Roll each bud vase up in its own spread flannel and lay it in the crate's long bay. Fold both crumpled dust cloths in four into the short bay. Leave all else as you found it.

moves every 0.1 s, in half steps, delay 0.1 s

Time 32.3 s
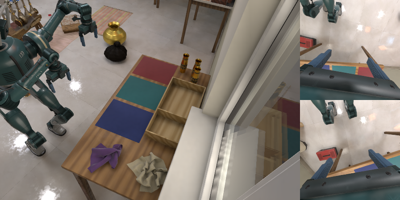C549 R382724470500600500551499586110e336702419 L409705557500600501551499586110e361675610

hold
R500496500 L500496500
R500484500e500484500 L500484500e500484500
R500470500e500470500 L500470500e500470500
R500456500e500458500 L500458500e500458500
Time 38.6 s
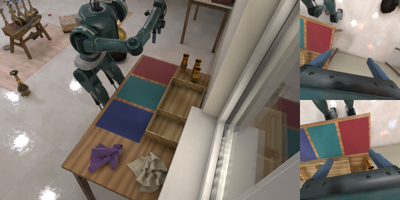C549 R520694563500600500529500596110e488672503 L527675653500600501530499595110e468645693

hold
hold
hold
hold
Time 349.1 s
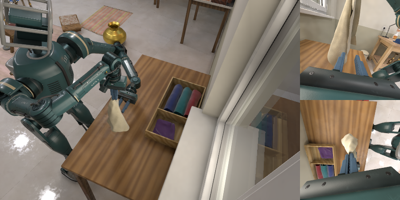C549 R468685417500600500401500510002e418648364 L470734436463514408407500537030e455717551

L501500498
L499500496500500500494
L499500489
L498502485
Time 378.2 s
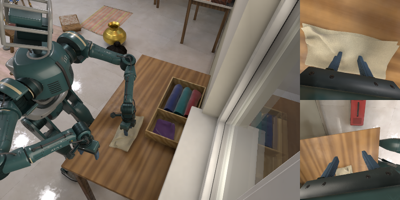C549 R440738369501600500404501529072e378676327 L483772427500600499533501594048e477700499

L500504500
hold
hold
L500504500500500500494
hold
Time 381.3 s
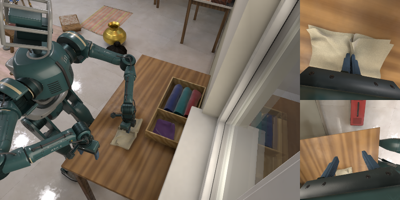C549 R440738369501600500404501529072e378676327 L483772427500600499533501594003e477700499

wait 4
L500502500
hold
L500498500
L499492502
L500486500
L500482500
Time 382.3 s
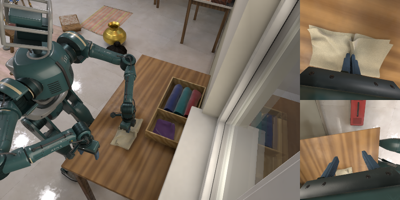C549 R440738369501600500404501529072e378676327 L483771427500600499533501594003e477700499

L500482500
L500482500
L500480500
L500478500
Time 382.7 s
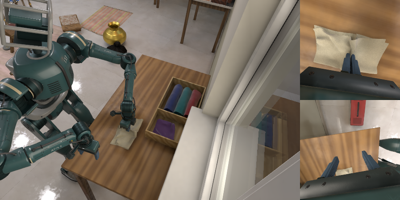C549 R440738369501600500404501529072e378676327 L483766427500600499533501594003e477697500

L500476500
L500474500
L500470500
L501468498
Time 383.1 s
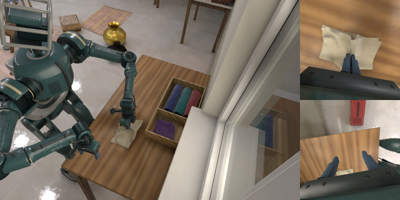C549 R440738369501600500404501529072e378676327 L483761427500600499533501594003e478695501

L500470500
L502470501
L502470501
L500470500
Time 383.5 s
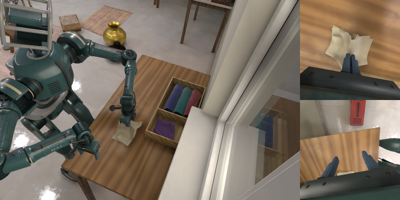C549 R440738369501600500404501529072e378676327 L483755427500600499533501594003e478693501

L500472500e502480499
L500470500
L501470498
L502468499502500501500
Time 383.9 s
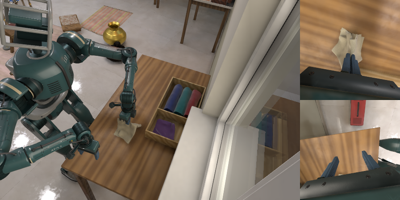C549 R440738369501600500404501529072e378676327 L483748427500600499533501594003e479688501

L505466497
L506464493500502500500
L508464492
L508464492500502500500
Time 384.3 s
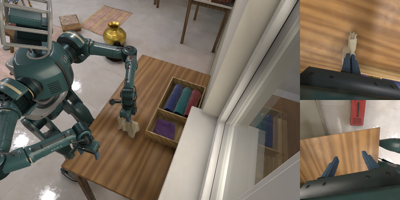C549 R440738369501600500404501529072e378676327 L484740426500600499534501594003e479685500

L508462492502502501500
L508462492502504501500
L508462492
L508464492500502500500
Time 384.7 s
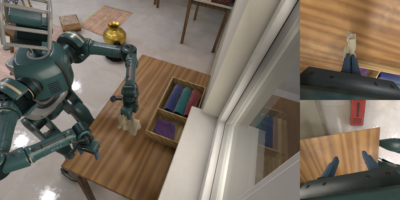C549 R440738369501600500404501529072e378676327 L486732424499600500536500593003e479681498

L506466491
L506470493500502500500
L505478495
L505486497
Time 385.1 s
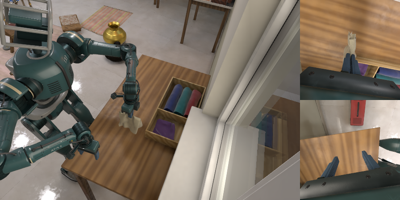C549 R440738369501600500404501529072e378676327 L487725423499600500537500593003e478678496

Le499490502
L500498500
hold
hold
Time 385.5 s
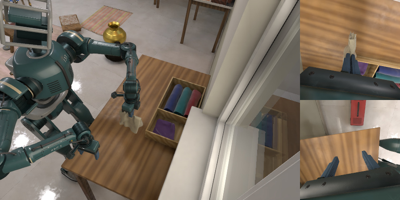C549 R440738369501600500404501529072e378676327 L487724423500600500537500593003e478676496

hold
hold
hold
hold
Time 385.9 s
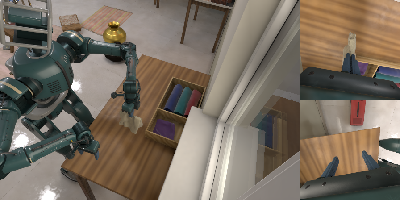C549 R440738369501600500404501529072e378676327 L487725423499600500537500593003e478677496

hold
hold
hold
hold
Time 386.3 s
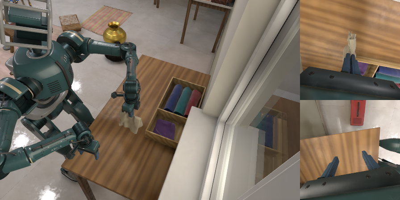C549 R440738369501600500404501529072e378676327 L487725423499600500537500593003e478677496

hold
hold
hold
hold
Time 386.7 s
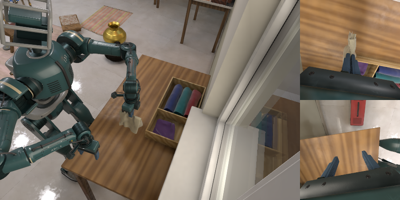C549 R440738369501600500404501529072e378676327 L487725423499600500537500593003e478677496

hold
hold
hold
hold
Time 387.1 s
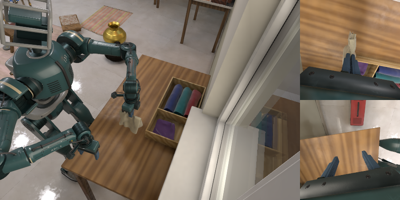C549 R440738369501600500404501529072e378676327 L487725423499600500537500593003e478677496

hold
hold
hold
hold
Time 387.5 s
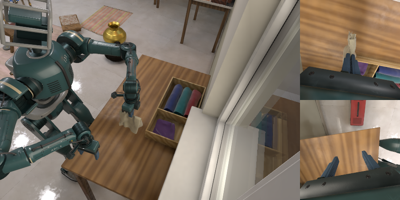C549 R440738369501600500404501529072e378676327 L487725423499600500537500593003e478677496

hold
hold
B502500500
B512499500
B527498499
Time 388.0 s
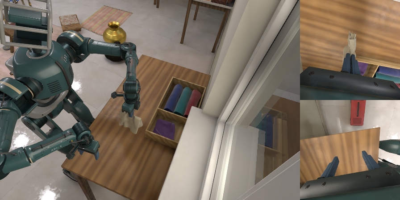C549 R441738369501600500404501529072e379676326 L488724422500600500537500593003e480677495

R503502497501502502500 B540497499
B543497499
R502500501500500500500 B535498499
B519499500
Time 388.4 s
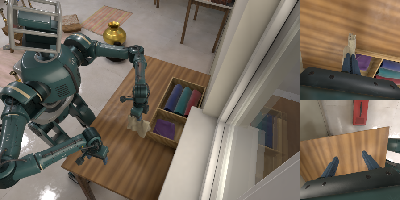C549 R453738362500600500405500530072e390676321 L501725416499600500537500593003e491677489

hold
R496498501
hold
hold
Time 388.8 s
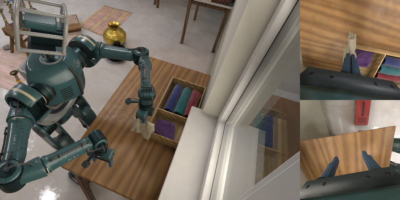C549 R457738361500600500405500530072e395676318 L505725414499600500537500593003e496677487

hold
hold
hold
hold
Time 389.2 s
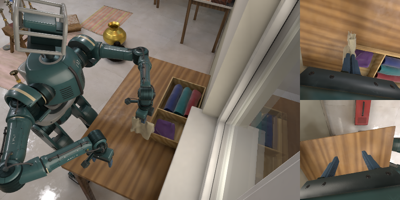C549 R457738361500600500405500530072e395676319 L505725414500600500537500593003e496677487

hold
hold
hold
hold
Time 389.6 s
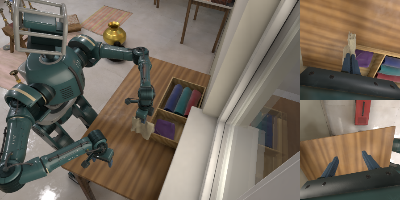C549 R457738361500600500405500530072e395676319 L505725414499600500537500593003e496677487

hold
hold
hold
hold
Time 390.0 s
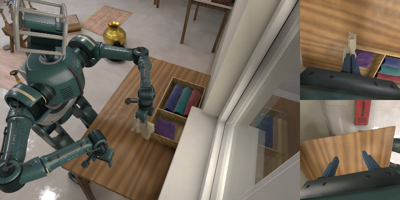C549 R457738361500600500405500530072e395676319 L505725414499600500537500593003e496677487

hold
Re498512499 L503500497
L508500492
L517500484
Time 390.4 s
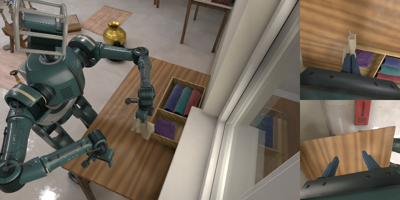C549 R457738361500600500405500530072e394678318 L505725413499600500537500593003e495678486

L523498477
L528502472
L531502471
L533502470
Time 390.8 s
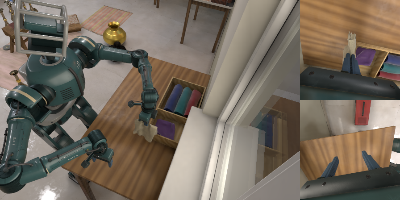C549 R457738361500600500405500530072e394677318 L510725408499600500537500593003e494678479

L533502470
L531506471
L528510474499502498500
L526518480
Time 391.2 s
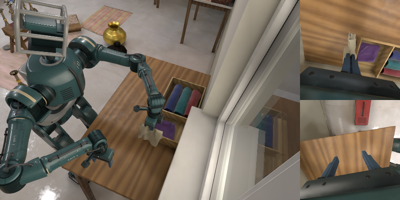C549 R457738361500600500405500530072e394677318 L517726402499600500537500593003e491678471

L523524483
L520530487
L520532489
L519532491
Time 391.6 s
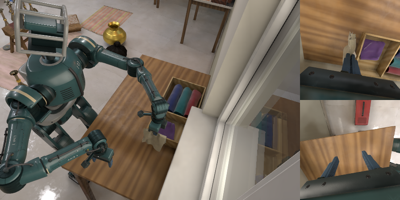C549 R457738361500600500405500530072e394677318 L522731399500600500538500593003e489681465

L517532492
L515528500
L513522506498500499500
L511518513498500501500
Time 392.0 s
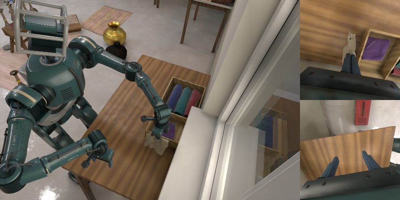C549 R457738361500600500405500530072e394677318 L525738398500600500538500592003e487684463

L510516517498500501500
L509514519496500501500
L509512521
L508512523497500503500
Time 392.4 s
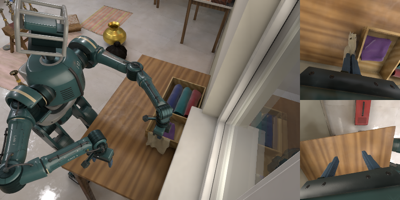C549 R457738361500600500405500530072e394677318 L528741402499600497538503592003e490686468

L509512521497500503500e509500527
L509512521496500501500
L509510521496500501500
L509512521
